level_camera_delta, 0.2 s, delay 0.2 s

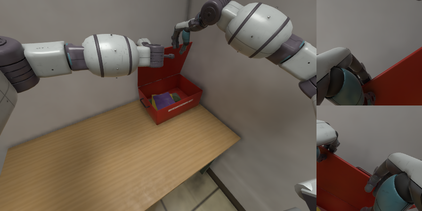R 115 257 713, -11 97 20, -50 -23 84, 35, tips 22 30 153, 30 85 155, 6 86 155. L -91 311 728, -26 77 59, 31 64 -70, 4, tips 23 -50 150, 29 -75 153, 6 -74 152. Base. Head -12 45. Camera 1546, 0 71 71, 100 0 0

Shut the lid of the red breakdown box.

R500500500500500500499t500500500i500500500m500500500 L517514471499502500496t499492498i500509498m500502501 B500500500
